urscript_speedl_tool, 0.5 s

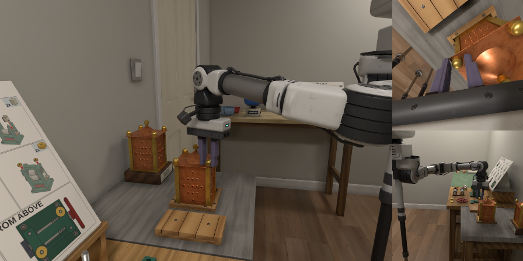R 30 244 671, 0 100 0, -83 0 56, 24. Base. Camera 1188, 0 23 97, 100 2 0

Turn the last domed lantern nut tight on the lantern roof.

speedl(in_tool([0.000, 0.000, -0.001, 0.00, 0.01, -2.10]), a=5)
rq_move(200)
set_base([0.000, 0.000, 0.000])
